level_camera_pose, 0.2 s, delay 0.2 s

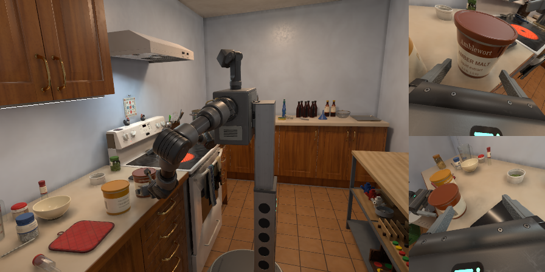R -321 418 1394, -71 37 -59, -64 0 77, 110. L -305 524 1149, -43 38 82, 89 -1 46, 110. Base. Camera 1495, -1 22 97, 100 4 0
R420605598429537441436500577110 L424631537457538582589499546110 B500500500

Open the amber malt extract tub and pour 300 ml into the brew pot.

R420605599 L427627532461532587584474547082
